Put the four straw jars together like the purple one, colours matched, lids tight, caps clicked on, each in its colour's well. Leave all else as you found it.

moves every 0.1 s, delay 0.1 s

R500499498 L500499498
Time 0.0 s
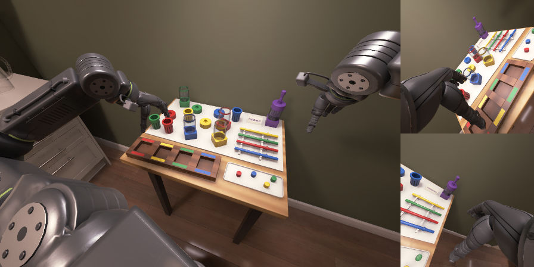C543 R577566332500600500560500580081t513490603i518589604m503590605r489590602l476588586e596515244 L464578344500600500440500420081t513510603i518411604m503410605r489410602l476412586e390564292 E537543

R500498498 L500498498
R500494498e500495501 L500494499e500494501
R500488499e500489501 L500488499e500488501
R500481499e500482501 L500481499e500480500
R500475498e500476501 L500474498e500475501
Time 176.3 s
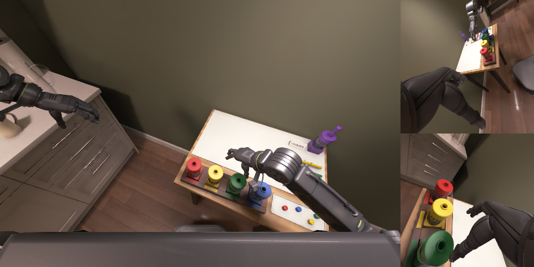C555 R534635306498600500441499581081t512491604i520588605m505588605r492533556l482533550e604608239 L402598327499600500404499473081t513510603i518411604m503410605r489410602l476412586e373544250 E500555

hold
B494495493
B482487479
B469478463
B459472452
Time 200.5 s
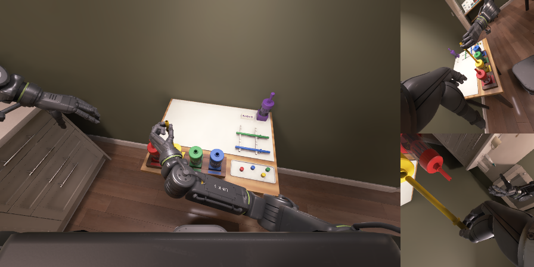C555 R472604328520501598402503520007t513531605i517551605m504550605r492533556l482533550e555622264 L403598327499600500404500473081t513510603i518411604m503410605r489410602l476412586e373544250 E500555

hold
hold
hold
R502500498
R502501498
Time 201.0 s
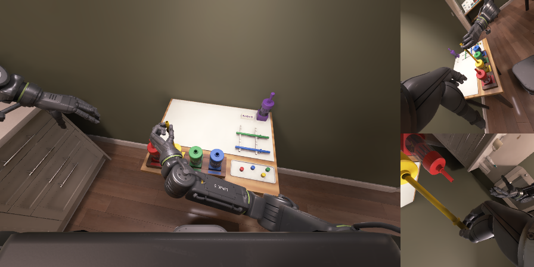C555 R472605329520502598402506520007t513531605i517551605m504550605r492533556l482533550e555622264 L403598327499600500404500473081t513510603i518411604m503410605r489410602l476412586e373544250 E500555

R502504498
R501507498
hold
hold
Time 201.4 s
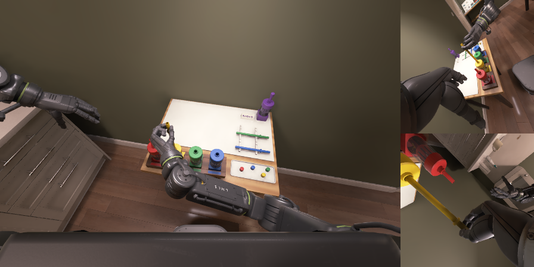C555 R473606328520502598402505520007t513531605i517551605m504550605r492533556l482533550e556622264 L403598326499600500404500473081t513510603i518411604m503410605r489410602l476412586e373544250 E500555

R501501499
hold
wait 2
R502513500499500500500
R502527500
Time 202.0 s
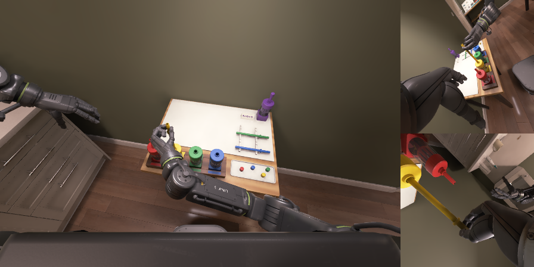C555 R472607328520502598402505520007t513531605i517551605m504550605r492533556l482533550e556622263 L403598327499600500404500473081t513510603i518411604m503410605r489410602l476412586e373544250 E500555

R502541500
R501548499
R501552499e502503490
R501552499e501502492
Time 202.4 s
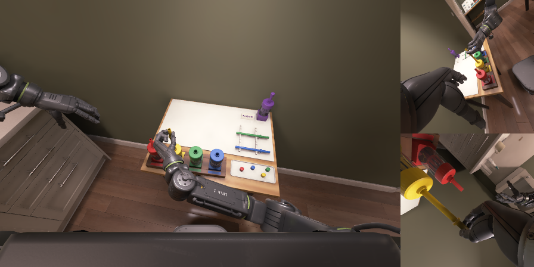C555 R473615329520502598402506520007t513531605i517551605m504550605r492533556l482533550e557623260 L403598326499600500404500473081t513510603i518411604m503410605r489410602l476412586e373544250 E500555

R502548498e499501494
R502540498
R502527498
hold
